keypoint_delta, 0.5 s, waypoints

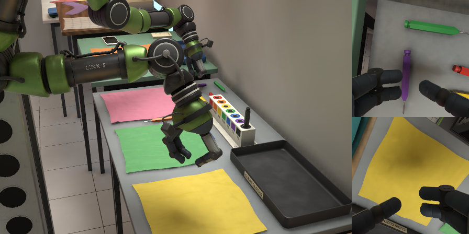R 34 490 733, 0 100 0, -79 0 61, 21, tips 0 -20 129, 12 19 130, -12 19 130. L 87 581 1480, 18 98 13, 38 5 -92, 19, tips 0 19 129, 12 -18 131, -12 -17 131. Base. Camera 634, 0 46 89, 100 0 0

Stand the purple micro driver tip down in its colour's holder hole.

R500500500503500497496500503t500501500i500500500m500500500 L524521527460503466455508474t500501500i500499500m500499500 B500500500
